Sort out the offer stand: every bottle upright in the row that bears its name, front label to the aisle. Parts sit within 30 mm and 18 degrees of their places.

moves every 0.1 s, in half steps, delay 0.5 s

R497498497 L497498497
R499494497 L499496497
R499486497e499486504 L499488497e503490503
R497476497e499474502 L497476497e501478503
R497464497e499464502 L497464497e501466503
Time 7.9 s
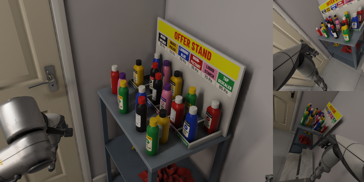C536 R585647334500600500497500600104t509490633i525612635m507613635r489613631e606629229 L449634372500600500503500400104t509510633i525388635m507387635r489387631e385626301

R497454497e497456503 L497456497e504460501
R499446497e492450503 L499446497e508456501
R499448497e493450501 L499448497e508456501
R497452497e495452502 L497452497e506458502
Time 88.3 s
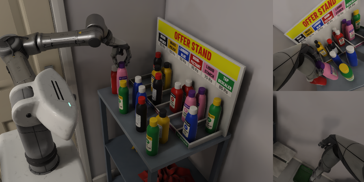C536 R599597294500600500589500546104t509490633i525612635m507613635r489613631e514579229 L483642517500600500413500451022t516468633i525429635m506430635r489454560e379611480

L606482450500542500500t500475491e587446515
L614510446500542500500t500475491e589450510
L610530447501540498500t500475491e587460509
L596554443499540497500t500475491e578478510
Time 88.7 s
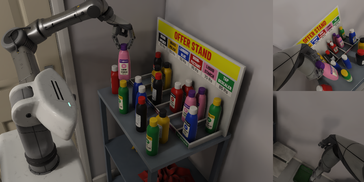C536 R599597294500600500589500546104t509490633i525612635m507613635r489613631e514579229 L490618512500600500402500478022t516468633i525429635m506430635r489454560e392603484

L585570439498540499500t500475491
L577580436500540500500t500475491
L573584435501540498500t500475491m500513495
L569586435499538497500t499475491
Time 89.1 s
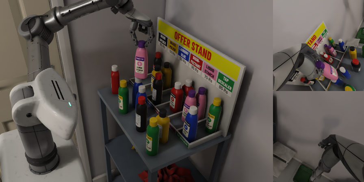C536 R600597294500600500589500546104t509490633i525612635m507613635r489613631e514580229 L513616502499600500400499509022t516468633i525429635m506430635r489454560e410593487

L566588436499538497500t499475491e584512506
L561590445499534497500t499475491e583516503
L552590456499528497500t499475491e578526505
L533576472500520500500t499475491i499513496e555530507
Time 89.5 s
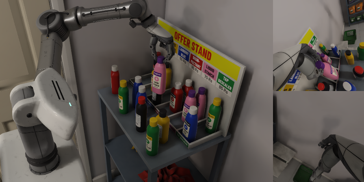C536 R599597294500600500589500546104t509490633i525612635m507613635r489613631e514580229 L531631489499600500408499538022t516468633i525429635m506430635r489454560e426592489

L514560486500510500500t499475491e532524506
L501542496501504498500t499475491e516516504
L496526499t499475491e507510503
Lt499475491
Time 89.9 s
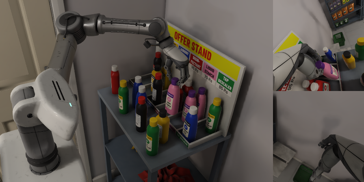C536 R600597294500600500589500546104t509490633i525612635m507613635r489613631e514580229 L546650476499600500421500561022t516468633i525429635m507430635r489454560e443595490

L497500501t499475491
Lt499475491
L498498499t499475491
L498500499t499481494i498509498m499510497
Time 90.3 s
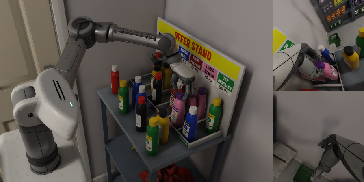C536 R600597294500600500589500546104t509490633i525612635m507613635r489613631e514580229 L549662474499600500426500567022t516468633i526429635m507430635r489454560e447599491

L498498499t499494498i499503499m500503499
Lt500501500i500499500m501500500
L497498501m500499500
L497496501i500499500
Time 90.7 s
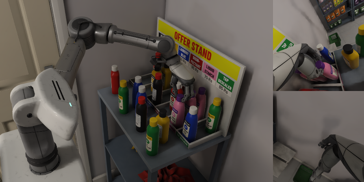C536 R600597293500600500589500546104t509490633i525612635m507613635r489613631e514580229 L549663474500600500426500567022t516468633i526429635m507430635r489454560e446599491

L496490500t500500499i500499500m500499500
L494482498t500502500i500497500m500497500
L484464491498504499500t499508500i500493500m500493500r500501503
L467450485498510499500t498510501i500489500m500491500r500502506
L434452482500518500500i499493500m500493500r500503507
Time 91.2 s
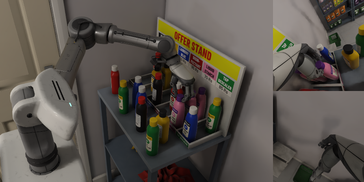C536 R600597293500600500589500546104t509490633i525612635m507613635r489613631e514580229 L549663474500600500426500567026t515470633i526427635m507428635r489454560e446599491

L402466480500526500500r500501506e430494502
L383482481500530500500i500501500r500501505e418498502
L379494484500530500500r500500503e416508501
L387502487499528502500r500500502e421512499
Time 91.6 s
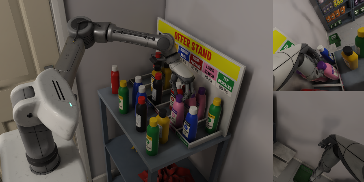C536 R600597294500600500589500546104t509490633i525612635m507613635r489613631e514580229 L547658473500600499427500568036t514475633i526422635m507423635r489454562e443597491

L399506490499526504500
L424506491499520504500
L451504493499512502500
L475502497499506502500
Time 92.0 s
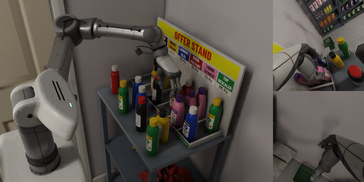C536 R599597293500600500589500546104t509490633i525612635m507613635r489613631e514580229 L527652469501600500441500580047t513481634i526417635m507418635r489457570e425597491

hold
hold
hold
hold
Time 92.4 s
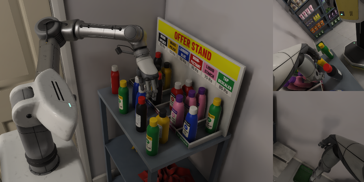C536 R599597294500600500589500546104t509490633i525612635m507613635r489613631e514580229 L509653467501600500454500589047t513481634i526417635m507418635r489456571e413599491

hold
L496498499
hold
hold
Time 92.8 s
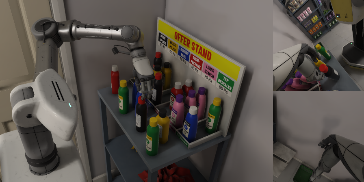C536 R600597294500600500589500546104t509490633i525612635m507613635r489613631e514580229 L507653467500600500456500590047t513481634i526417635m507418635r489456571e413600491

hold
L498520499t500497500i499503500m500504500
L498538499t501493500i499506500m500507500
L498540499t502491500i500509500m500510500
L498528499t502489500i500510500m500511500
L498516499t502490500i500511500m500505500
L496508499t500501500i500499500m500501499
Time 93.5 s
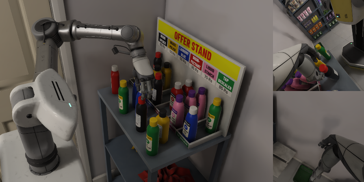C536 R599597293500600500589500546104t509490633i525612635m507613635r489613631e514580229 L507655467500600500456500590046t514480634i526418635m507419635r489456571e413600491

Lt500491497i499501499m499506497r500500498
Lt501480493i499506497m499511495r500500497
Lt502474491i498511497m499513495r500500497
Lt501479493i499509498m500512496r500500497
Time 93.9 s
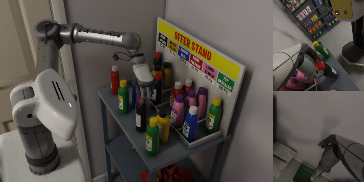C536 R600597294500600500589500546104t509490633i525612635m507613635r489613631e514580229 L507661467500600500456500590025t515470634i526429635m507429636r489456571e413601491

Lt501484495i499508498r500500497
L498498499t501484495m500511497r500500497
L498490499t500483495i499507498r500500497
L498478499t501482495r500499497
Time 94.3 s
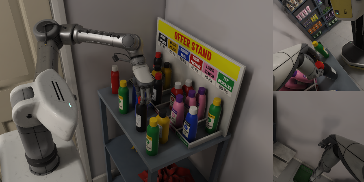C536 R600597294500600500589500546104t509490633i525612635m507613635r489613631e514580229 L507662467500600500456500590023t516468633i525430634m506429634r489456568e413602491

L498454499t501481494i499507498m500511496r500499497
L499440497t501478493i499509498m500513495
L499454497t501475492i499510497m500514494r500499498
Lt501474491i498511497m499515494
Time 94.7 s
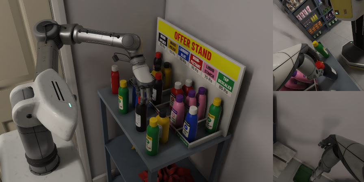C536 R600597294500600500589500546104t509490633i525612635m507613635r489613631e514580229 L507661467500600500456500590023t515469633i525430635m506430635r489456565e413601491

L498496499t501474491r500499499
Lt501474491r500499499
L498494499t501474491
L502480505498492499500t501474491i499511496
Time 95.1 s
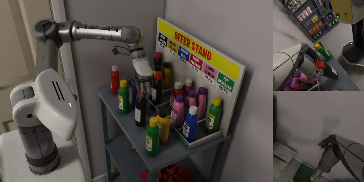C536 R599597294500600500589500546104t509490633i525612635m507613635r489613631e514580229 L507652467500600500456500590023t515469633i526430635m507430635r489455562e412600491

L508462512496480499500t501474491e495490496
L519436518498464499500t501474491e492484493
L526412521500450500500t501474491e493482491
L531398525500440500500t501474491
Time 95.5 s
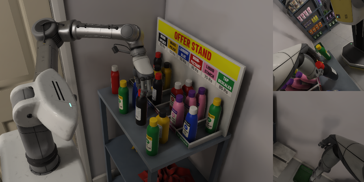C536 R600597294500600500589500546104t509490633i525612635m507613635r489613631e514580229 L507652467500600500456500590022t515469634i525430635m506430635r489454560e412600491

L535396531500436500500t501474491
L533400541501436498500t501474491
L526408553501434498500t500474491
L511426569501434498500t500474491
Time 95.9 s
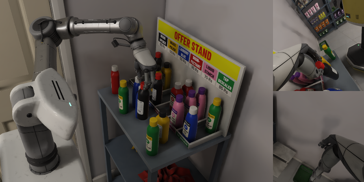C536 R599597294500600500589500546104t509490633i525612635m507613635r489613631e514580229 L511640471500600498436502576022t515469634i526431635m506430635r489454560e411597489

L498444581503434499500t500474491
L484466595502432501500t500474491e486498497
L477484601502432501500t500474491e482502497
L474500604502432501500t500474491e486506499
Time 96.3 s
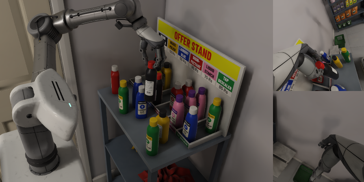C536 R600597294500600500589500546104t509490633i525612635m507613635r489613631e514580229 L518619480501600498408502538022t515469634i526431635m506430635r489454560e412594488

L474508604502432501500t500474491
L479520601502432501500t500474491
L482534598504432501500t500474491
L484546593504432501500t500474491
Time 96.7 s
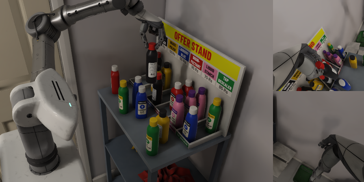C536 R599597294500600500589500546104t509490633i525612635m507613635r489613631e514580229 L516612499502600498401502490022t515469634i526431635m506430635r489454560e409593487

L487554587504434501500t500474491
L487560585502434501500t499474491
L488564584502432501500t499474491e535502510
L494568579504430501500t499474491e550498509
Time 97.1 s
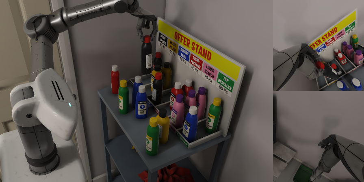C536 R599597294500600500589500546104t509490633i525612635m507613635r489613631e514580229 L512616521502600499417501444022t515469634i526431635m506430635r489454560e408595488

L502568576504432501500t499474491
L512572574501434503500t499474491
L519574570501434503500t499474491
L522580563501438503500t499474491
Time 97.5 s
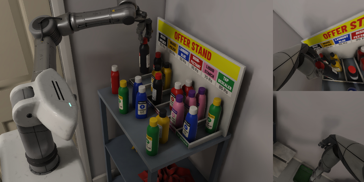C536 R599597294500600500589500546104t509490633i525612635m507613635r489613631e514580229 L510628539502600500454501411022t515469634i526431635m506430635r489454560e413597490

L522580552504448501500t499474491
L516570535504464501500t499474491e578526503
L510558519502478501500t499474491e554520500
L502540505t499474491
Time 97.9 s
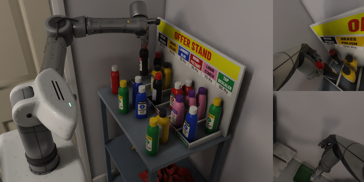C536 R599597294500600500589500546104t509490633i525612635m507613635r489613631e514580229 L512643555501600500502500400022t515469634i526431635m506430635r489454560e429598492

L498526499t499474491
L497512497t498474491
Lt498474491
L499500497t498474491
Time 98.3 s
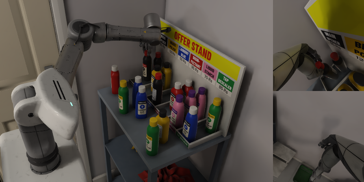C536 R600597294500600500589500546104t509490633i525612635m507613635r489613631e514580229 L516658564500600501530501405022t515469634i526431634m506430635r489454560e445603493

Lt498475491
Lt498481494i499508498m500511496
Lt499493498i499503499m500504498
L498498499500498500500t500501500i500499500m500499500
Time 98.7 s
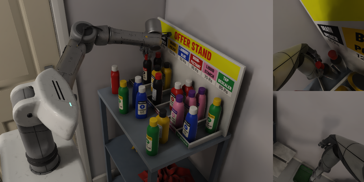C536 R599597294500600500589500546104t509490633i525612635m507613635r489613631e514580229 L516662564500600502531501405022t515469634i526431634m506430635r489454560e446604493

hold
L498498499500500500500i500499500m500499500
L496492499t500501500i500499500m500499500
L493482497t500502500i500497500m500497500
L474466490500498500500t499507500i500492500m500493500r500501503
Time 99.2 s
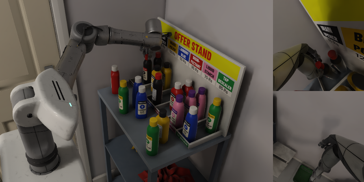C536 R599597294500600500589500546104t509490633i525612635m507613635r489613631e514580229 L517662564500600502531501405024t515470634i525430635m506429635r489454560e446604493

L448458479500496500500t498509500i500490500m500491500r500502506
L416466462500492500500r500502508
L393482449500490500500r500502507
L384498441498488499500i500499501r500501505e384496493
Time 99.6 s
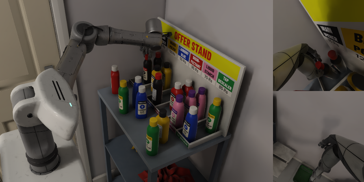C536 R600597294500600500589500546104t509490633i525612635m507613635r489613631e514580229 L517661564500600501531501405027t515471634i526428635m506427635r489454560e446604493

L384508439496488500500
L393514440496490500500m501500500
L402516444496490500500r500500501
L425512455496492500500
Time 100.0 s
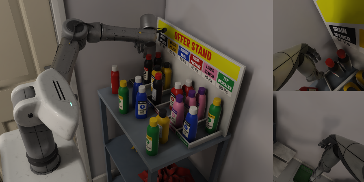C536 R600597294500600500589500546104t509490633i525612635m507613635r489613631e514580229 L504654559500600502535502406045t514480634i526418635m506419635r489456567e428601493

L452508470497494503500
L475504486
hold
hold
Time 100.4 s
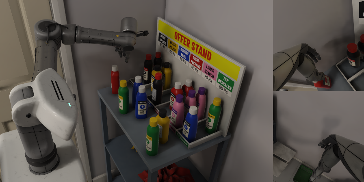C536 R599597294500600500589500546104t509490633i525612635m507613635r489613631e514580229 L481656546501600502542501409047t513481634i526418636m507418635r489457571e404604490

L499498497
hold
hold
L499498497
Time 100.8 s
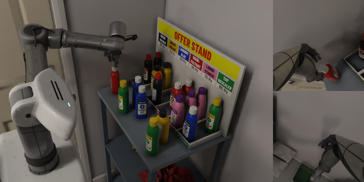C536 R599597294500600500589500546104t509490633i525612635m507613635r489613631e514579229 L472658541500600500545500411047t513481634i526418636m507418635r489457571e398605488

hold
hold
hold
L499518497t500497500i500505500m500504500
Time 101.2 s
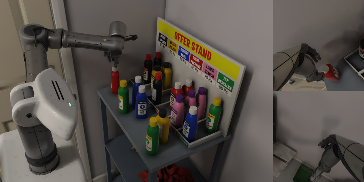C536 R599597294500600500589500546104t509490633i525612635m507613635r489613631e514580229 L472658541500600500545500411047t513481634i526418636m507418635r489457571e398605488

L501536498t501493501i500508500m500507500
L501538498t502490501i500510500m500510500
L501528498t502489500i500511500m500511500
L496518499t501495500i500507500m500506500
L496508499i500501500m500505500
Lt501489497i499506498m499504498r500500499
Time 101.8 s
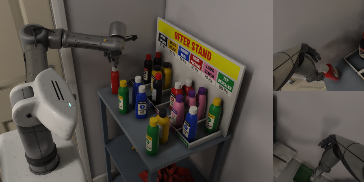C536 R599597294500600500589500546104t509490633i525612635m507613635r489613631e514580229 L472661541499600500545500411043t514480634i526420636m507420635r489457571e399605489

L499502497t502478493i498512496m499509496r500500497
Lt503470489i497516495m499513494
Lt503471489r500500497
Lt503471489i497518494m500513494r500500497
